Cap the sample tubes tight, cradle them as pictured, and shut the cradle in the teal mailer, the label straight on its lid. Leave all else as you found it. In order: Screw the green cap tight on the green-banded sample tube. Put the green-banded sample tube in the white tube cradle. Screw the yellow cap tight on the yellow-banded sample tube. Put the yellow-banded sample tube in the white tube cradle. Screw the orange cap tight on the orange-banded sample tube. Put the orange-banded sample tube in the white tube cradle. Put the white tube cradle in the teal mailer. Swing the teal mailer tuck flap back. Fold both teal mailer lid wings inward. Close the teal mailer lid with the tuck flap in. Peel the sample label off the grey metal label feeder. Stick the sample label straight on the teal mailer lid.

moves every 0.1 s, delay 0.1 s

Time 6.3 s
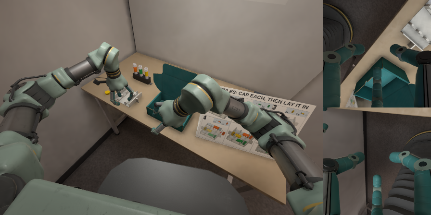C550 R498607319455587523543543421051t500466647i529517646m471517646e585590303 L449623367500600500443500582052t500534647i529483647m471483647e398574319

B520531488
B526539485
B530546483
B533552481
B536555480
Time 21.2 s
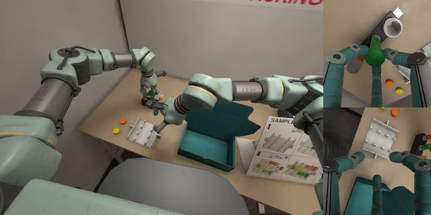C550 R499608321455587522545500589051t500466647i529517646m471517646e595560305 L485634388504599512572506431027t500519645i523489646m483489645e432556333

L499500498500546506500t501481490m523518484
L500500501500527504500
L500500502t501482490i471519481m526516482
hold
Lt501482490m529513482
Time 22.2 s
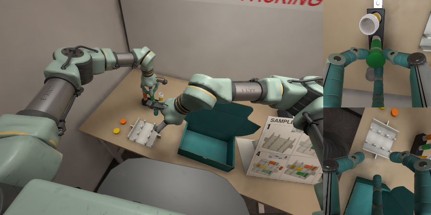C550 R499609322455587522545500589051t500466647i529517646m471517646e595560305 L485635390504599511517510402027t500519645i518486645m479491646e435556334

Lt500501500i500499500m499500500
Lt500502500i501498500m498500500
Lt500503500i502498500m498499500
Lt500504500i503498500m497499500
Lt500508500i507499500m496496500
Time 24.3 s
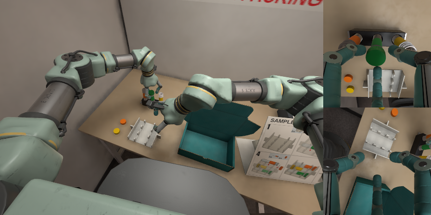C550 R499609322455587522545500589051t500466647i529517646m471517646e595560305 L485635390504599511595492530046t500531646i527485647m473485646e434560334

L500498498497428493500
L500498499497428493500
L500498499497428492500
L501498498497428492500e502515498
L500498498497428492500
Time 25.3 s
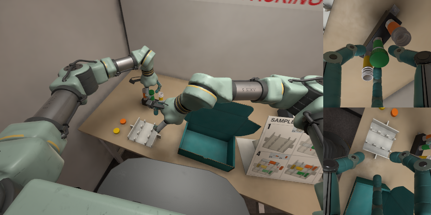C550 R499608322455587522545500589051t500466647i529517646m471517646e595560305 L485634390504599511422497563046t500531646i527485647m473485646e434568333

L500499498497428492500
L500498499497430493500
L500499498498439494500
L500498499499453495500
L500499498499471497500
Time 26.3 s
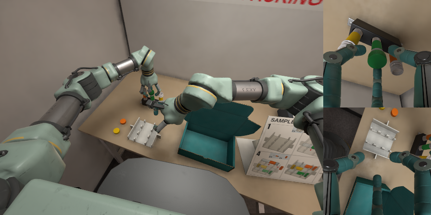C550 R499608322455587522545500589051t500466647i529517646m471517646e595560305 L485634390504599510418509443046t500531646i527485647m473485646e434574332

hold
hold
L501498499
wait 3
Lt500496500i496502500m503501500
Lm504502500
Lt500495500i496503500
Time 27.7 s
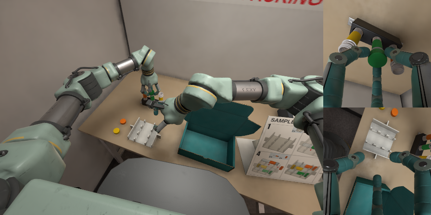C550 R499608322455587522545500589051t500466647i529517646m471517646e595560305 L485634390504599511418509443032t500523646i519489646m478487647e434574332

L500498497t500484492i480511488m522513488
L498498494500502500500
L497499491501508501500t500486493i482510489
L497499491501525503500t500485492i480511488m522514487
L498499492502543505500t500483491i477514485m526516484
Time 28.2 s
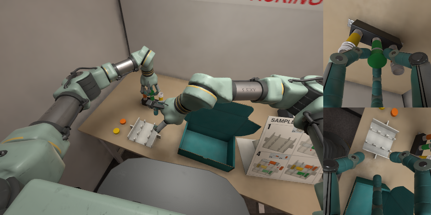C550 R499608321455587522545501589051t500466647i529517646m471517646e595560305 L485634389504599511415510448028t500520645i517489645m478487646e433574331

L498498494502559507500t500480489i474517481m531518479
L498498494502568508500t500478487i472519478m536520475
L498498495502572509500t500477487m536519475
L499498495502573509500i473519479m536518476
L499498495502573509500i474518480
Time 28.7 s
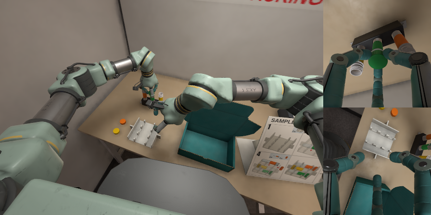C550 R499608321455587522545500589051t500466647i529517646m471517646e595560304 L485634388504599512406500533027t500520645i515489644m476489646e431570331

L499498494502573508500
L499498494502573509500i475517480m536516477
L498499494502573509500
L499499494502573509500i475517480m538516474
L499499494501574509500t499474485i474517479
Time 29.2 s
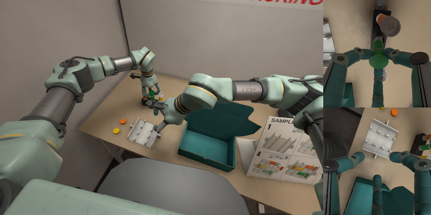C550 R499608321455587522545501589051t500466647i529517646m471517646e595560304 L485634388504599512484489598027t500522645i515491644m477490646e431565332

L498499493501574509500t499472485i473516479m538516474
L498499493502573509500i471515479
L498499493502573508500t499471484i471514479m535515475
L498499493502573509500i469512479m534516476
L497499492501573509500m532516477
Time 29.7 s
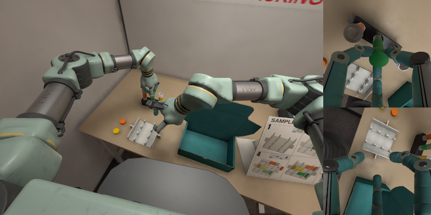C550 R499608321455587522545501589051t500466647i529517646m471517646e595560304 L485634389505599512579489560027t500524646i519495645m482489645e432560332

L498499493502573509500t499472484i467510478m530517478
L497499493501570509500m528518479
L497499493501564508500t500473485i466512477m528518478
L498499496500547506500t500473485i466514476m529518477
L499499498500529504500
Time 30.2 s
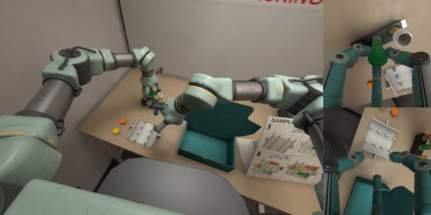C550 R499608321455587522545501589051t500466647i529517646m471517646e595560304 L485634389504599512593500464027t500523645i521494645m483489645e433557333

L498499498t500472484i466515475m531518476
hold
Li468518476m534517475
hold
hold
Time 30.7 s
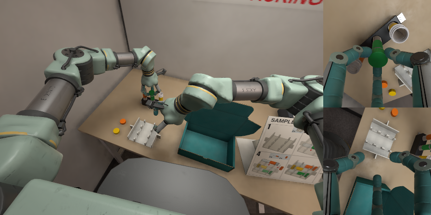C550 R499608321455587522545500589051t500466647i529517646m471517646e595560305 L486634390504599512586502449027t500523645i519492645m481489645e435556334

Lt500485494i482509490m518511490
Lt500501500i499499500m500501500
Lt500502500i500499500m498500500
Lt500502500i501499500m498499500
L499499497t500503500i501498500m497499500
Li501499499m497499500
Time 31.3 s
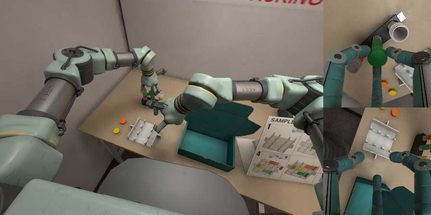C550 R499608322455587522545500589051t500466647i529517646m471517646e595560305 L485634390504599511586502449034t500526645i523491646m479488645e435556334

Li500499499
Lt500499500
L500499498500494499500
L500498498499482498500t500499500i499499500
L500498498498465496500
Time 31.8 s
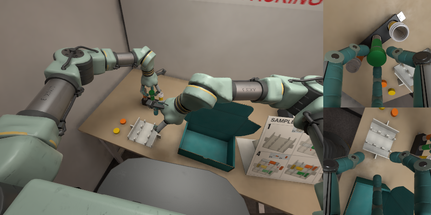C550 R499608322455587522545500589051t500466647i529517646m471517646e595560305 L485634390504599511588502452037t500527645i524490645m477487645e435556334

L500498499498448494500i498500500e504510501
L500498498498436493500
L499498498497429493500i497500499
L499497497497427492500
L500497498497427492500
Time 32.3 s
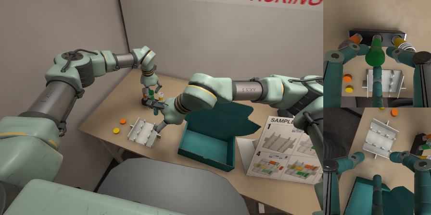C550 R499608322455587522545500589051t500466647i529517646m471517646e595560305 L485634390504599511595493531037t500527645i525490645m477487645e434559334

L500497498497427492500t500501500i500499500m499499500
L500498498497427492500i501499500
L500498499497433493500i502499500
L500498499498444494500
L500498498499461496500
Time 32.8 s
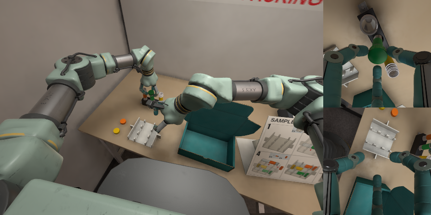C550 R499608322455587522545500589051t500466647i529517646m471517646e595560305 L485634390504599511519489597039t500528646i524488645m476486645e434562334

L500498498499479498500
L500498498
L500498498500498500500
Lt500498499
hold
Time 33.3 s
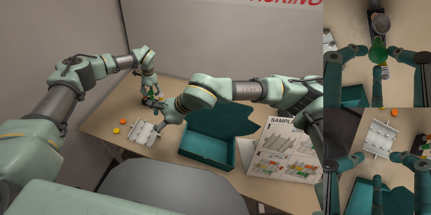C550 R499608322455587522545500589051t500466647i529517646m471517646e595560305 L485634390504599511493490599040t500528646i525488645m476486645e434563333

hold
Lt500502501i498499502m502501501
Lt500503501
Li497500501m502501501
Li496502500m503502500
Li495502500m504502500
Lt500498500i497502499m503501499
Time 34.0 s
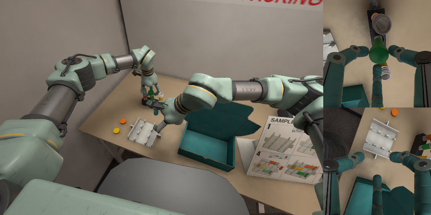C550 R499608322455587522545500589051t500466647i529517646m471517646e595560305 L485634390504599511493489599037t500531646i521488647m479488646e433563333

Lt500486496i485509492m515509493
Lt500494500i499501500m501501500
Lt500493497i490506495m509505496
Lt500482492i477514486m521512487
Lt500479490i474516483m524515484
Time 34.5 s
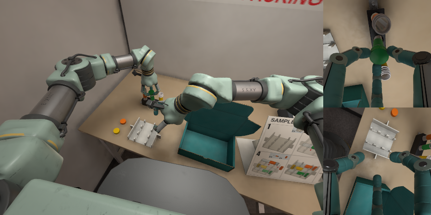C550 R499608322455587522545500589051t500466647i529517646m471517646e595560305 L485634390504599511493489599028t500528646i517489645m484490645e433563333

Lm523514485
L500496498i477516484m522513486
L500490497
L499486495502500499500
L497485491507500498500
L495490486511500496500e468505492
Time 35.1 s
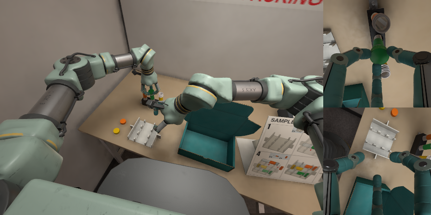C550 R499608322455587522545500589051t500466647i529517646m471517646e595560305 L485631389504599511493489599027t500528646i516489645m485490644e432562333

L493497482515500495500
L494502482513500495500
L496503487509500496500
L499502493504501499500i478517485
L500502495501504501500t500477490i476518484m523514485
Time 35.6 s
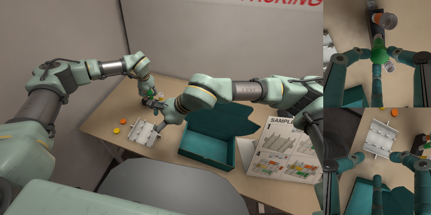C550 R499608322455587522545500589051t500466647i529517646m471517646e596560305 L483630384511595529492471595027t500528646i516490645m485491644e418565329

L499502495500511504500t500474487i473518480m526516482
L499504494501521506500t500471485i470520476m528517478
L498505494502528509500t500469484m529518477
L498505494503533510500m530517477
L498505495503531510500i473521477
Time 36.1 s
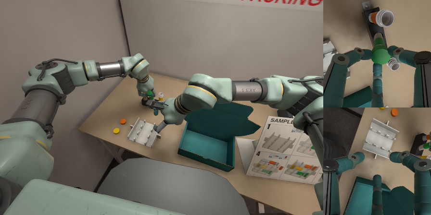C550 R499608322455587522545500589051t500466647i529517646m471517646e595560305 L483631384511595530512469594026t500529646i514491644m484492644e417564329

L499505496502527509500
L499504497501520507500
L499504496500512505500i477523479m533513477
Li479524480m534512477
hold
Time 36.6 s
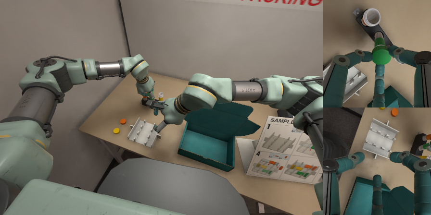C550 R499608322455587522545500589051t500466647i529517646m471517646e595560305 L483631383512595530546468583026t500530646i510489643m481496644e417562329

Li481525480m534512476
hold
L499503496499505502500
L499503496499510504500i482526480
L499503496500516506500
L499503496500519507500t500467483i482527481m532513477
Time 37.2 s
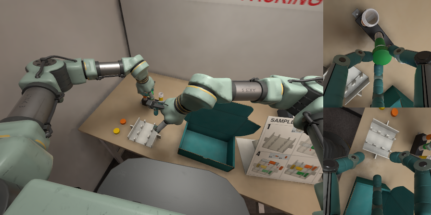C550 R499608322455587522545500589051t500466647i529517646m471517646e595560305 L483631383512595530550468580026t500530646i510490643m483494644e417561329

L499503496500516506500
L498504496500510504500
L499503497499505502500i478525478m527515479
L499503498i474525477m523517481
hold
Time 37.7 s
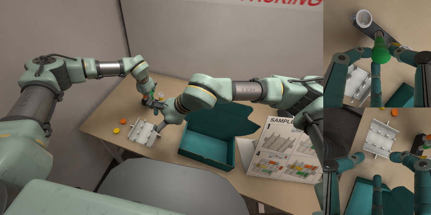C550 R499608322455587522545500589051t500466647i529517646m471517646e595560305 L483631383511595530566470569025t500531646i517493645m490491643e417560330

hold
L499503498499506503500i474524477m522517482
L499503498500512505500
L499503498501517506500
L500503498501518506500
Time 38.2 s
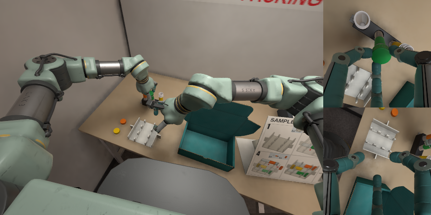C550 R499608322455587522545500589051t500466647i529517646m471517646e595560305 L483631383511595530572471563025t500531646i516493645m489492643e417560330

L499503497500513505500i476524478m522517482
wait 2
Lt500466482i478524480m522516482
hold
L499503497499502501500
L499503497499507503500
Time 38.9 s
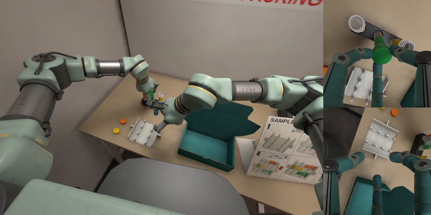C550 R499608322455587522545500589051t500466647i529517646m471517646e595560305 L483631383511595530581474552025t500532646i515493644m487494643e417558330

L499503497500513505500
L499502496500517506500m521515483
L499503496501518506500
L499503496500513505500t500465482i479524481
hold
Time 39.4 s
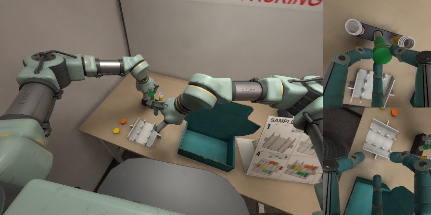C550 R499608322455587522545500589051t500466647i529517646m471517646e595560305 L483631383512595530589477538026t500532646i515494644m487494643e417557330

hold
Li479524481m520516484
hold
L499503497499502501500
L499503497499507503500
L499503497500513505500i480524482
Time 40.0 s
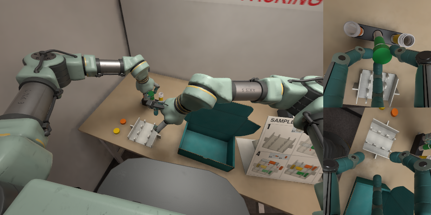C550 R499608322455587522545500589051t500466647i529517646m471517646e595560305 L483631383511595530592479532026t500532646i515494644m487494643e418557330

L499503497501517506500
L499503497501517506500m519516485
L499503497500513504500
hold
hold
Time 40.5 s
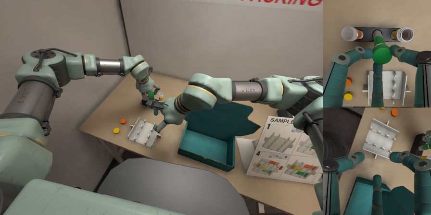C550 R499608322455587522545500589051t500466647i529517646m471517646e595560305 L483631383511595530598484514026t500532646i515494644m487494644e418556330

hold
hold
L500501499498492498500t500468485i485521487m514514488
L501498501497483496500t500471487i488518490m511513491
L502496503496475493500t500474489i490515493m508513493
L502494504496474493500t500476490i491513494m506513494
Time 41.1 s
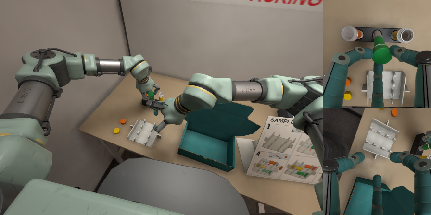C550 R499608322455587522545500589051t500466647i529517646m471517646e595560305 L483631383511595530596482520026t500532646i515494644m486494644e418556330

L502495503497481494500t500479492i493511495m504510495
Lt500484495i496508497m502506498
Li497508497
Lt500485495i497508497
Lt500484494m503506497
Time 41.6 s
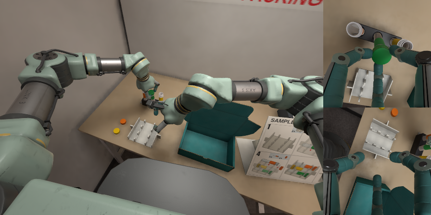C550 R499608322455587522545500589051t500466647i529517646m471517646e595560305 L483630385511595529587477544028t500532646i515492645m484493645e419557330

Lt500488496i497505498m502504498
Lt500496499i499502499m501502499
Lt500501500i501500500m499500500
Lt500502500i502500500m498500500
Lt500503500i504499500m497499500
Lt500504500i504498500m496498500
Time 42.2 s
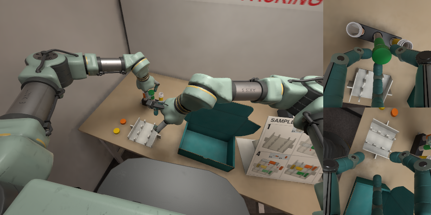C550 R499608322455587522545500589051t500466647i529517646m471517646e595560305 L483630385511595529587477543031t500534646i516491645m483492645e419557330

Lt500508500i514492501m487491501
Lt500505500i513492501m487491501
Lt500501500m490493501
Lt500496501m495496501
Lt500496500
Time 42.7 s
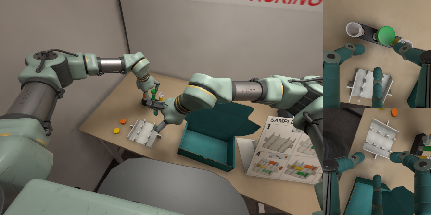C550 R499608322455587522545500589051t500466647i529517646m471517646e595560305 L483630385511595529587477543057t500541646i530483646m470484646e419557330

hold
hold
L500495497i501499500
L500491496
L499485496500500501500
L500483496499500502500
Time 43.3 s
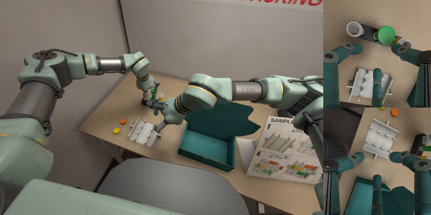C550 R499608322455587522545500589051t500466647i529517646m471517646e595560305 L483629384511595529587477543058t500537646i532482646m468482647e419556330

L502485501495500503500
L506492507491500505500
L510498515487499507500
L512503520484499509500
L513504520484499509500
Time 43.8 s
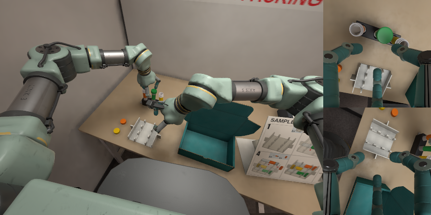C550 R499608322455587522545500589051t500466647i529517646m471517646e596560305 L484625386506598520588485545058t500537646i532482646m468482647e426553332

L512505518485499509500
L510505514488499507500
L507506510491499506500
L504507507494500504500
L502510503496500503500
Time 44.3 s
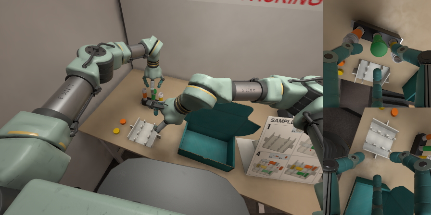C550 R499608322455587522545500589051t500466647i529517646m471517646e595560305 L488628393494600499588506547058t500537646i532482646m468482647e454556335

L500513500
L499513497
L498509496
L497505495
hold
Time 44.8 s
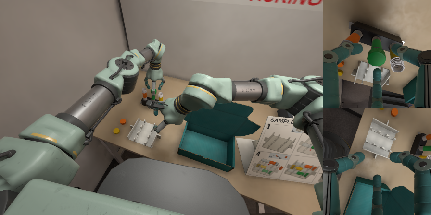C550 R499608322455587522545500589051t500466647i529517646m471517646e595560305 L489634395492600495588510547058t500537646i532482646m468482647e470563332

hold
hold
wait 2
Lt500499500i499500500m502501500
Lt500496500i496502500m505502500
hold
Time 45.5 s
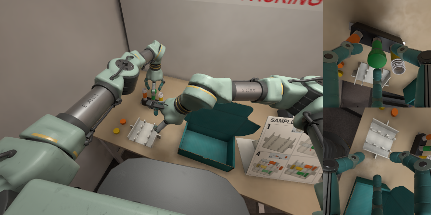C550 R499608322455587522545500589051t500466647i529517646m471517646e595560305 L489634395492600495588510547057t500536646i532482646m469482647e469564332

Lt500496500m505502500
Lt500496500i497502500m504503500
Lt500496500i497502500m504503500
Lt500496500i497502500m504503500
Lt500496500i497502500m505502500
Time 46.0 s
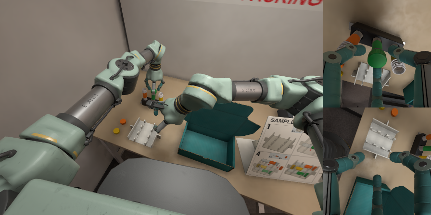C550 R499608322455587522545500589051t500466647i529517646m471517646e595560305 L489634395492600495588510547043t500530646i527485646m476486647e469564332

Lt500496500i497502500m505502500
Lt500496500i497502500m505503500
Lt500496500i497502500m500501499
L499498495t500496500i497502500m500500499
Lt500496500i497502500
